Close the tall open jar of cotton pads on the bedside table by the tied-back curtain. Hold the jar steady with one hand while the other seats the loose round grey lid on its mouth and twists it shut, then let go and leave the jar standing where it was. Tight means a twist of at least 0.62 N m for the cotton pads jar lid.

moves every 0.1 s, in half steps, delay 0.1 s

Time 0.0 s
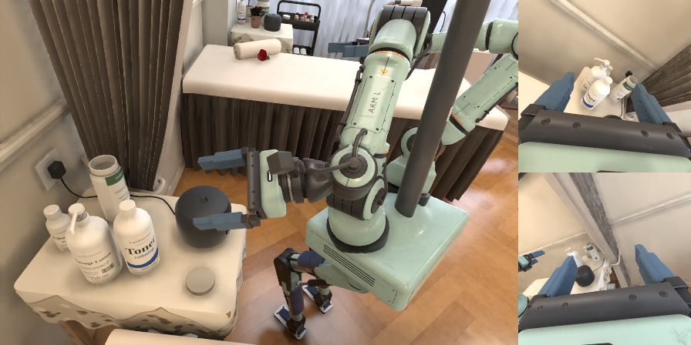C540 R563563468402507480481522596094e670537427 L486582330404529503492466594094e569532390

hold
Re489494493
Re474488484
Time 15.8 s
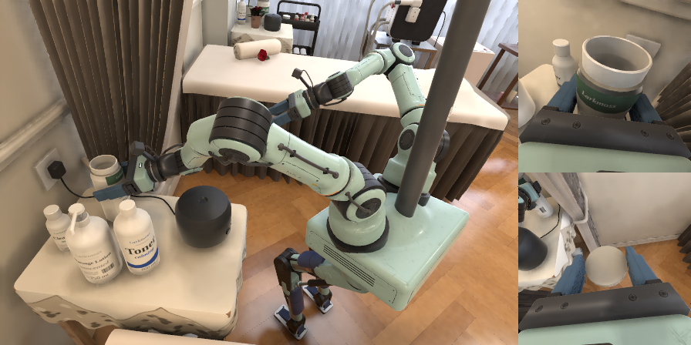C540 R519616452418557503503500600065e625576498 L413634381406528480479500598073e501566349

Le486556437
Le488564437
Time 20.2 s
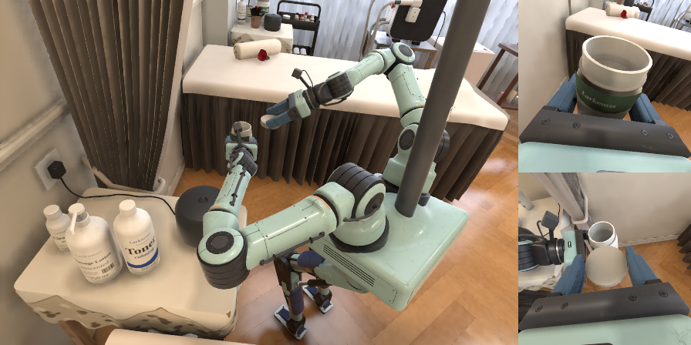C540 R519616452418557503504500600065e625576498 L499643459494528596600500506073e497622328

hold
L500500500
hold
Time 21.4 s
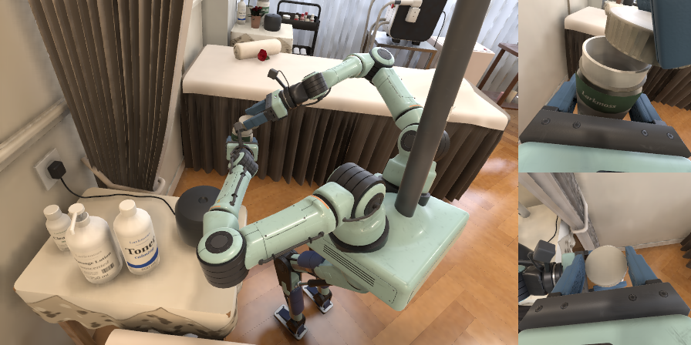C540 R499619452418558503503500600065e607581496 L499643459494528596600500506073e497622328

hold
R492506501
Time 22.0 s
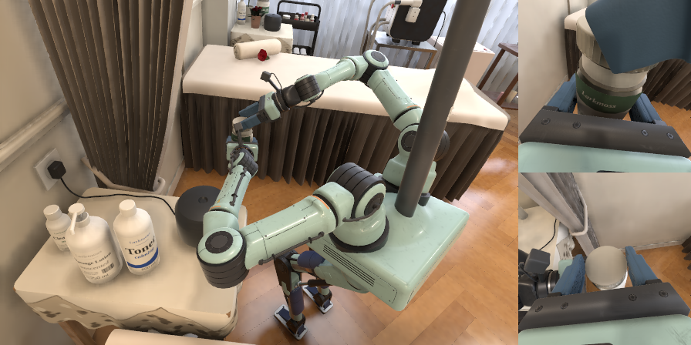C540 R497620452418557503504500600065e604583496 L499643459494528596600500506073e497622328

R502500500
R502502500
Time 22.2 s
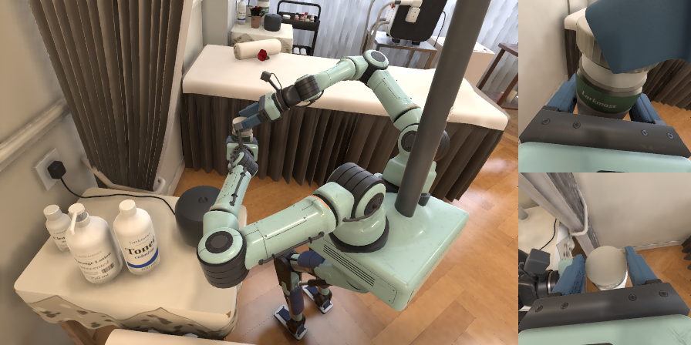C540 R497620452418557503503500600065e604583496 L499643459494528596600500506073e497622328

R502504500
R502506500
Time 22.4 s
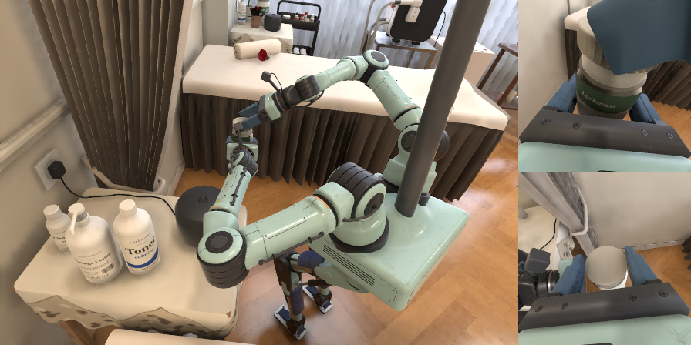C540 R497621452418557503503500600065e605583496 L499643459494528596600500506073e497622328

R500510500
R500512500
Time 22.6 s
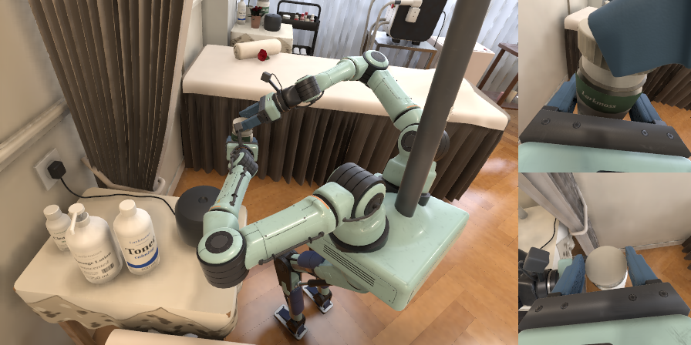C540 R497621452418557503503500600065e605583496 L499643459494528596600500506073e497622328

R500514500
R500514500
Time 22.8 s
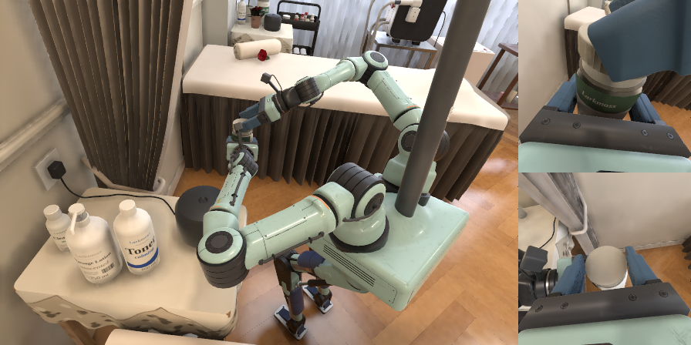C540 R497622452418557503504500600065e604584496 L499643459494528596600500506073e497622328

R500514500
R500512500
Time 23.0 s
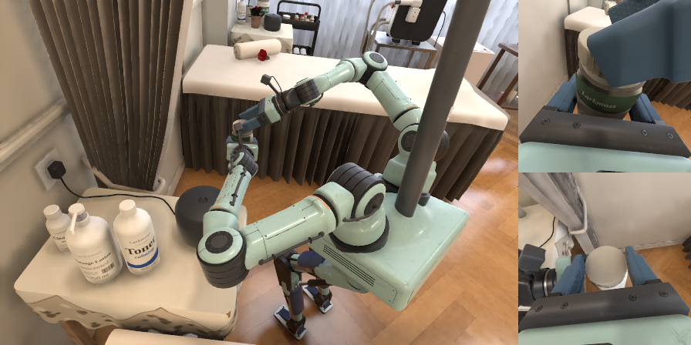C540 R497623452418557503504500600065e604584496 L499643459494528596600500506073e497622328

R500510500
R500500500 L500500500
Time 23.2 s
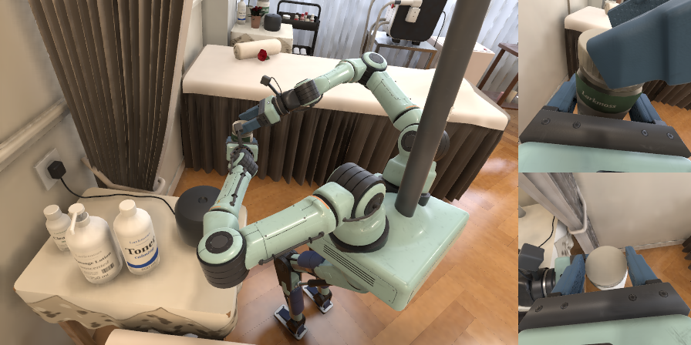C540 R497624452418557503503500600065e604585497 L499644459494528596600501506073e497622328

hold
hold
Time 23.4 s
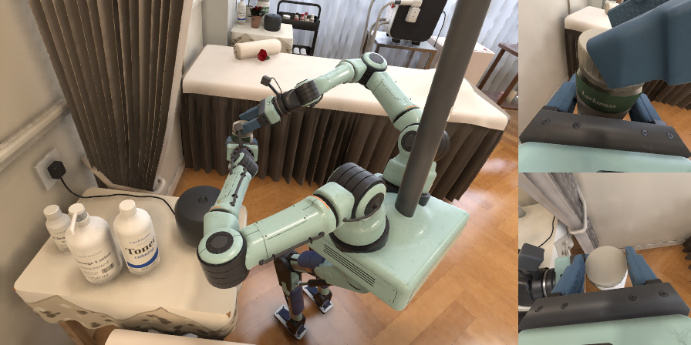C540 R497624452418557503504500600065e604584496 L499644459494528596600500506073e497623328

hold
hold
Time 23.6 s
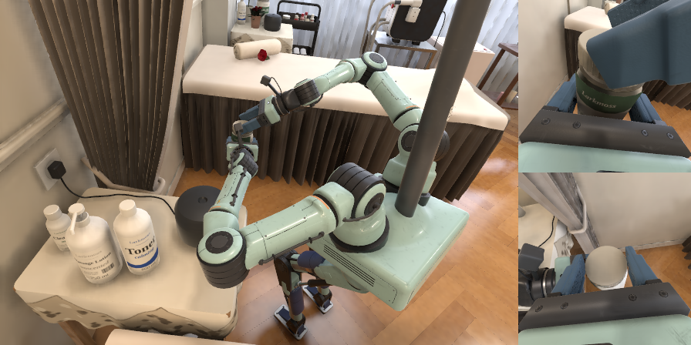C540 R497624452418557503504500600065e604584496 L499644459494528596600500506073e497622328

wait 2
R500500500500500500510
hold
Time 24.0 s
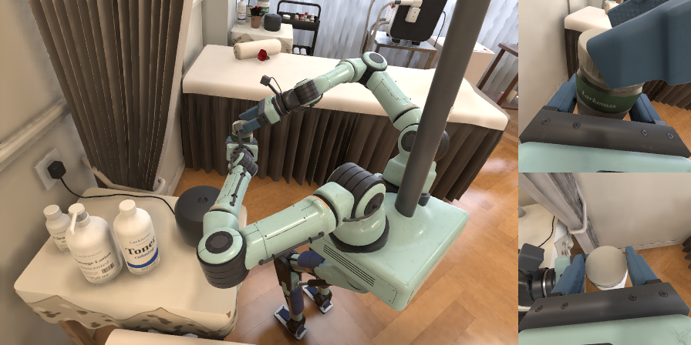C540 R497624452418557503504500600065e604584496 L499644459494528596600500506073e497622328

hold
hold
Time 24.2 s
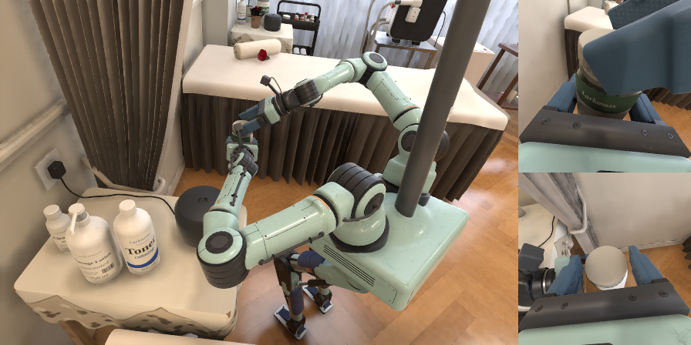C540 R497624452418557503504500600075e604584496 L499643459494528596600500506073e497623328

R500500500502498498500
R500500498503492492500
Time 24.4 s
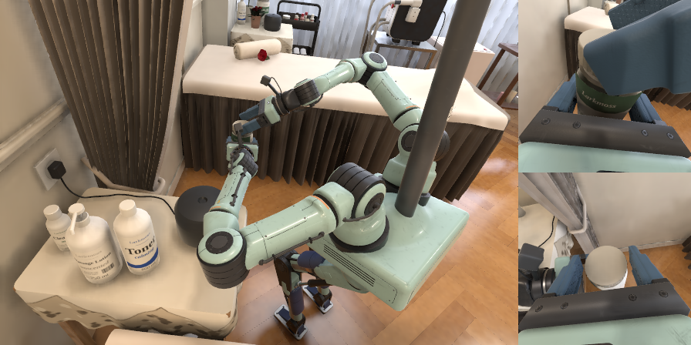C540 R497624452418557503503500600075e604584496 L499643459494528596600500506073e497623328

R500502498506486483500
R500504498509480473500
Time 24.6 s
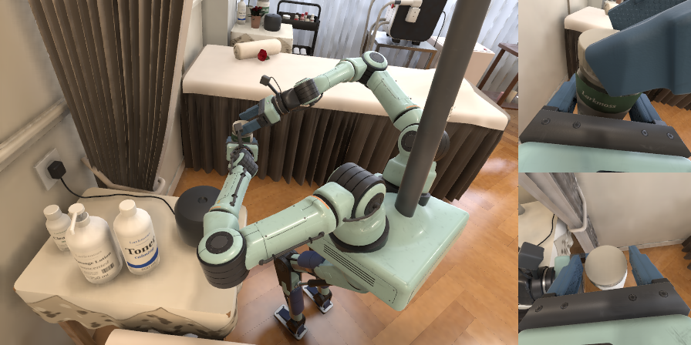C540 R497624452420560501500498600075e604583496 L499644459494528596600500506073e497623328

R502506498511476467500
R502506498513472465500
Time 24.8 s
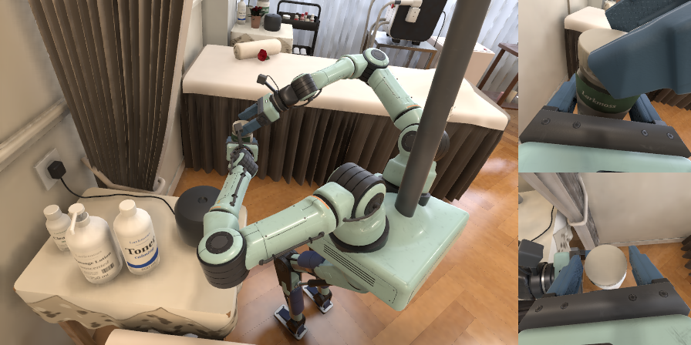C540 R497624452426567499494495600075e603579494 L499644459494528596600500506073e497623328

R502506496512470463500
R502504496514468462500
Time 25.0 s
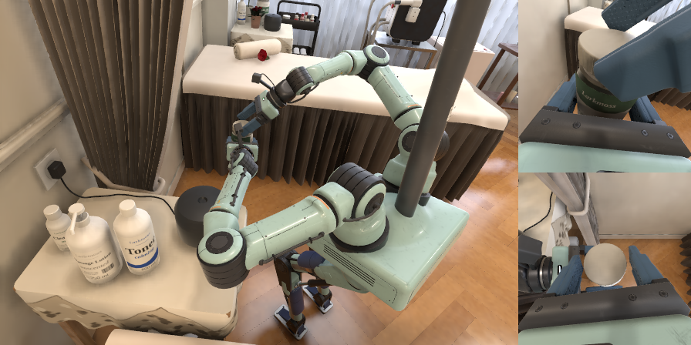C540 R497625452431572496488493599075e602578493 L499644459494528596600500506073e497623328

R504506496514468460500
R504506498514468460500
